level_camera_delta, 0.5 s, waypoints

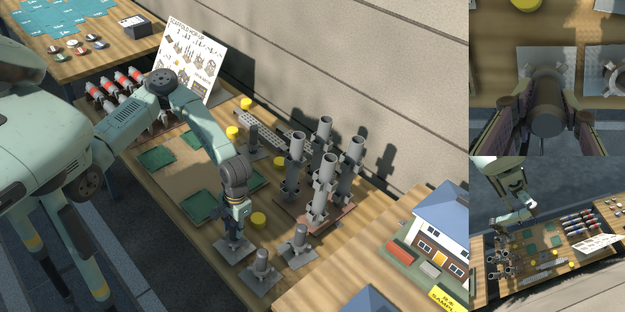R 6 971 697, 0 100 0, 64 0 -77, 32. Base. Camera 1770, 0 69 72, 100 0 0

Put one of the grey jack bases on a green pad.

R451450575504500499468 B500500500
